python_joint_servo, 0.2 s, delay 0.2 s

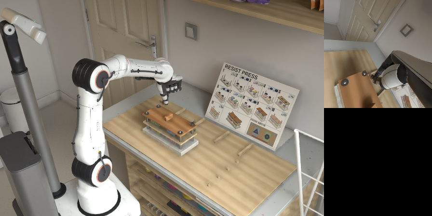R joints -19 6 112 26 33 -59, 586 266 174, 5 4 -100, 72 69 6, 0, tips 21 58 177, 23 77 178, 9 64 89, -14 61 79, -31 59 72. Torso joints 495. Base. Camera -289 -1033 1185, 45 69 -56, 82 -58 -5
arm.servo_j([-0.332, 0.098, 1.956, 0.447, 0.575, -1.024])
arm.gripper.move(0.000)
arm.move_thumb(0.021, 0.058, 0.177)
arm.move_index(0.023, 0.077, 0.178)
arm.move_middle(0.009, 0.064, 0.089)
arm.move_ring(-0.014, 0.061, 0.079)
arm.move_little(-0.031, 0.059, 0.072)
torso.move(0.495)
base.move(0.000, 0.000, 0.000)

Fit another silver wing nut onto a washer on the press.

arm.servo_j([-0.333, 0.171, 1.890, 0.587, 0.717, -1.366])
arm.move_thumb(0.022, 0.071, 0.172)
arm.move_index(0.025, 0.064, 0.173)
arm.move_middle(0.009, 0.064, 0.088)
arm.move_ring(-0.014, 0.061, 0.080)
arm.move_little(-0.030, 0.060, 0.072)
